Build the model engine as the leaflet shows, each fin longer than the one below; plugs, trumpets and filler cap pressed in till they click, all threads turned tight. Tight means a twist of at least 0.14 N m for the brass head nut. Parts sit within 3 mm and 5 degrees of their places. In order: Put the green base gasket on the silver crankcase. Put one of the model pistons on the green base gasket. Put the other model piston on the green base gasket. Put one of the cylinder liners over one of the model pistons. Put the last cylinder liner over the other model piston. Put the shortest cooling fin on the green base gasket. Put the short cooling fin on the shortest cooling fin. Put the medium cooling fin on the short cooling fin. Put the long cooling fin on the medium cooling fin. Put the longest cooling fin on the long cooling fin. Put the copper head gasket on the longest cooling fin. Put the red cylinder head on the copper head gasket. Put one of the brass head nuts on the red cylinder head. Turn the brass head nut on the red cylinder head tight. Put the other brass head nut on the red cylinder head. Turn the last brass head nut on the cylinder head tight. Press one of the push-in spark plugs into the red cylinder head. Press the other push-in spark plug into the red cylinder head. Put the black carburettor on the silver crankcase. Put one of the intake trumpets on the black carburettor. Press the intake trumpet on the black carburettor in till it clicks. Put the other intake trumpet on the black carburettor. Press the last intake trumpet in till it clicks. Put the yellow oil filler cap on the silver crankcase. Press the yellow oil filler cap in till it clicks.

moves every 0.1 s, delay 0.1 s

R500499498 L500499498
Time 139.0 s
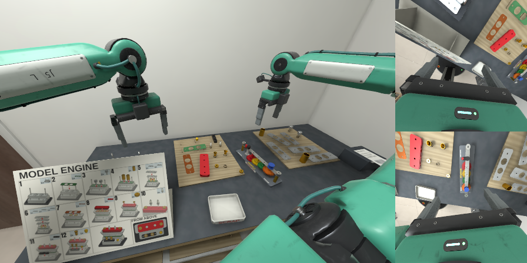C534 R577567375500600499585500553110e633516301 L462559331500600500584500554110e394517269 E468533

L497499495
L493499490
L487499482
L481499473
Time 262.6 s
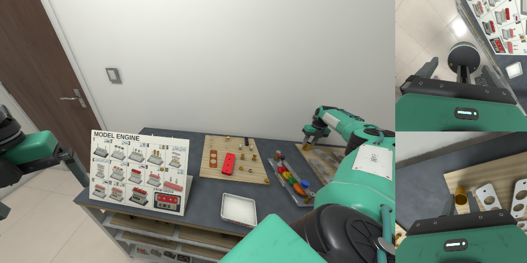C534 R671628408501600500597499478031e632562324 L428562286500600500584500554110e358524227 E468533

R499498498
hold
hold
hold
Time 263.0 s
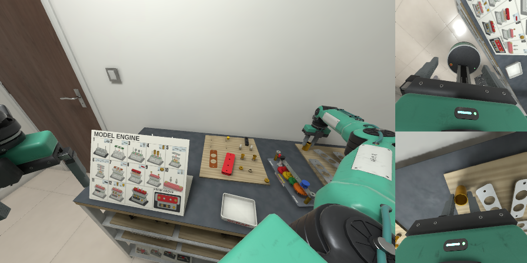C534 R671628408501600499597499478031e632562324 L428562286500600500584500554110e358524227 E468533

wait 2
R499492499
R499485498
R499476498
R498468498
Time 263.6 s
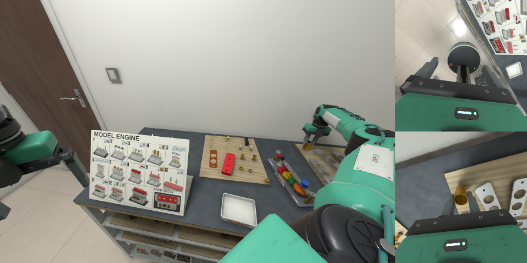C534 R671625408501600500597499478031e632561323 L428562286500600500584500554110e358524226 E468533

R492458499
R483453498500499500500
R467458497500494500500
R453466497500489500500
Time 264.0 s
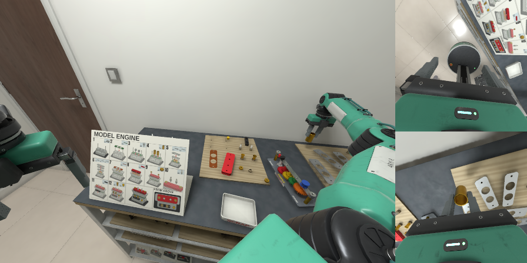C534 R667608408501600500598499478031e634560321 L428562286500600500584500554110e358524226 E468533

R445473497499489500500
R441478498499491500500
R439483498500493501500
R438487497500493501500
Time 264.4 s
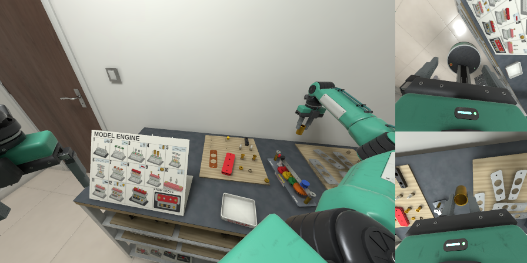C534 R648597408502600500600498491031e637561317 L428562286500600500584500554110e358524227 E468533

R438490496499493501500
R438493497499491501500
R437495498500485501500
R436496498500480501500
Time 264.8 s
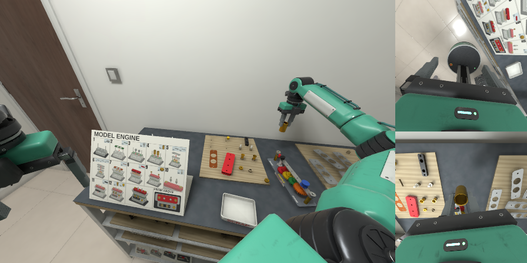C534 R619592407501600500600499504031e636561318 L428562286500600500584500554110e358524227 E468533

R437498497499480501500
R437499497499483501500e486490519 Le500501501
R437499497500485500500
R438498497500487500500
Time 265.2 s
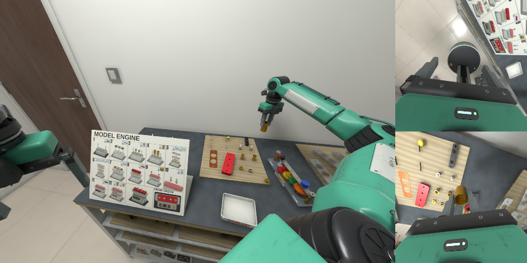C534 R591592407501600500595499531031e631558325 L428562286500600500584500554110e358524227 E468533

R437500497500488501500
R437499497500488501500
R438498497500487501500e472485525
R438498497500487501500
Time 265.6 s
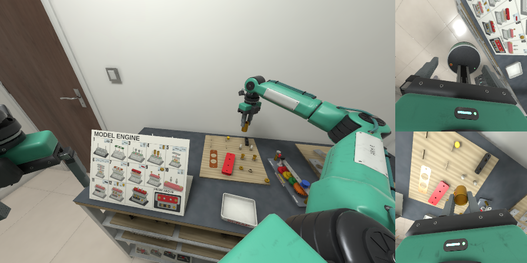C534 R564591406501600500587499549031e622553334 L428562286500600500584500554110e359524227 E468533

R439497498500488500500
R440499498500488500500
R439499498500488501500
R439498497500488501500
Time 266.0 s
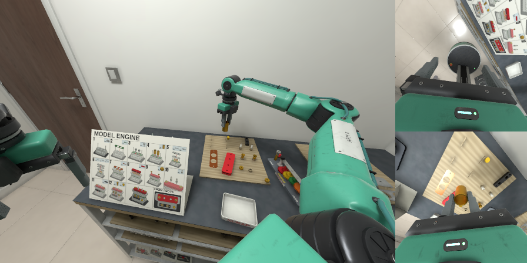C534 R537591406501600500576499565031e608547345 L428562286500600500584500554110e359524227 E468533

R439498497501488500500e455490522
R439498497501488500500e452490520
R439498497500488500500e449492518
R440498498500488501500e449495515
